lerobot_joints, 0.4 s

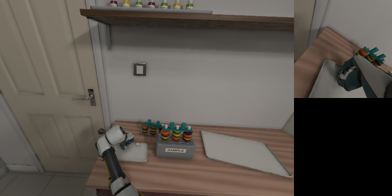R joints 39 -11 72 -37 -83 48, 616 -219 22, 0 0 -100, 68 -73 0, 13, tips 15 31 125, 24 57 126, 7 61 126, -10 40 66, -22 39 59. Torso joints 292. Base. Camera 111 -50 622, 76 -48 -44, -52 -86 4
{"j1.pos": 39.2, "j2.pos": -10.7, "j3.pos": 72.2, "j4.pos": -37.1, "j5.pos": -82.5, "j6.pos": 47.9, "grip.pos": 14, "thumb_x.pos": 15.3, "thumb_y.pos": 30.7, "thumb_z.pos": 124.8, "index_x.pos": 24.1, "index_y.pos": 56.6, "index_z.pos": 125.6, "middle_x.pos": 6.7, "middle_y.pos": 60.9, "middle_z.pos": 125.7, "ring_x.pos": -10.0, "ring_y.pos": 39.9, "ring_z.pos": 65.9, "little_x.pos": -21.6, "little_y.pos": 39.1, "little_z.pos": 59.5, "t1.pos": 292.5, "forward.pos": 0.0, "left.pos": 0.0, "turn_left.pos": 0.0}

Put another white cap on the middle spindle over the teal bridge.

{"j1.pos": 39.4, "j2.pos": -10.8, "j3.pos": 72.6, "j4.pos": -37.0, "j5.pos": -83.0, "j6.pos": 47.6, "grip.pos": 0, "thumb_x.pos": 15.1, "thumb_y.pos": 37.9, "thumb_z.pos": 123.7, "index_x.pos": 23.1, "index_y.pos": 54.6, "index_z.pos": 124.6, "middle_x.pos": 5.7, "middle_y.pos": 57.9, "middle_z.pos": 124.7, "ring_x.pos": -10.0, "ring_y.pos": 39.9, "ring_z.pos": 62.9, "little_x.pos": -20.6, "little_y.pos": 39.1, "little_z.pos": 57.5, "t1.pos": 292.5, "forward.pos": 0.0, "left.pos": 0.0, "turn_left.pos": 0.0}
